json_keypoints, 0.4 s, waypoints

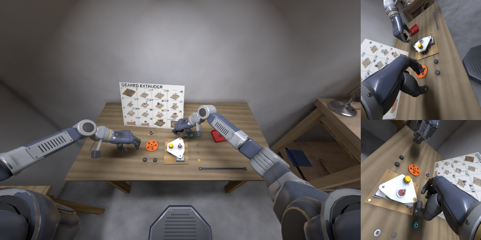R 519 -7 102, 1 0 -100, 16 99 0, 12, tips 17 28 106, 17 65 108, 7 44 74, -10 41 65, -22 39 59. L 422 260 127, 0 -1 -100, -35 94 -1, 39, tips 15 -20 124, 23 -74 125, 6 -74 125, -10 -40 66, -22 -39 59. Base. Head 0 50. Camera 111 2 733, 64 0 -77, 0 -100 0
{"right": {"points": [518.2, -6.8, 221.5, 516.2, -22.5, 101.5, 521.4, 9.0, 101.6], "thumb": [17.4, 27.6, 106.4], "index": [17.4, 65.5, 107.9], "middle": [6.7, 43.6, 73.7], "ring": [-9.9, 40.6, 65.5], "little": [-21.6, 38.5, 59.1]}, "left": {"points": [422.1, 260.8, 246.7, 412.0, 287.7, 126.5, 432.6, 232.0, 127.0], "thumb": [14.8, -19.6, 124.5], "index": [23.3, -73.9, 125.5], "middle": [6.4, -74.1, 124.9], "ring": [-9.6, -40.0, 65.7], "little": [-21.6, -38.7, 59.5]}, "base": [0.0, 0.0, 0.000], "head": [0.000, 0.873]}

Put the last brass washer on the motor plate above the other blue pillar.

{"right": {"points": [461.1, -62.6, 214.4, 458.3, -78.7, 94.4, 463.0, -46.7, 94.4], "thumb": [17.1, 27.6, 106.3], "index": [17.3, 65.2, 107.9], "middle": [6.7, 43.7, 73.2], "ring": [-10.3, 40.6, 65.0], "little": [-21.3, 38.6, 59.1]}, "left": {"points": [421.6, 259.9, 247.1, 411.6, 286.9, 126.9, 432.2, 231.3, 127.3], "thumb": [14.6, -20.0, 124.5], "index": [23.2, -74.7, 125.5], "middle": [6.6, -74.4, 125.0], "little": [-21.4, -38.7, 59.5]}, "base": [0.1, 0.0, 0.000]}
